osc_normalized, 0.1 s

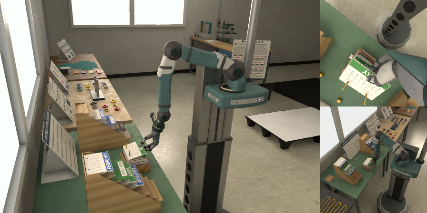R -71 -466 941, -12 -84 -52, 0 53 -85, 10, tips 15 34 124, 21 58 125, 4 59 124. Base. Camera 1218 -830 1750, -87 32 -38, 33 94 2

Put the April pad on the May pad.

[-0.003, 0.046, -0.001, 0.003, 0.001, -0.012, 0.80, 0.000, 0.000, 0.000, 0.000, 0.000, 0.000, 0.000, 0.000, 0.000, 0.000, 0.000, 0.000]
